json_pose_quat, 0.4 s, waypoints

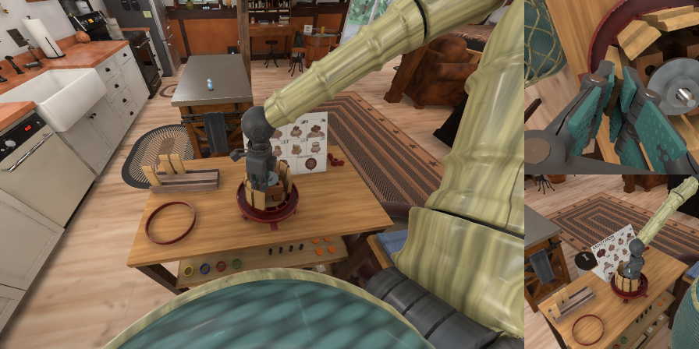R 512 -155 230, 1 0 -100, 76 -65 1, 8. Base. Camera 125 -27 704, 65 -23 -72, -33 -94 0
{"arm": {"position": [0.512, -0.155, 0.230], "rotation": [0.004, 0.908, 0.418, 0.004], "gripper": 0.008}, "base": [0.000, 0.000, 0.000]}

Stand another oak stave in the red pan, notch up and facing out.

{"arm": {"position": [0.514, -0.156, 0.229], "rotation": [0.002, 0.908, 0.418, 0.002], "gripper": 0.000}}
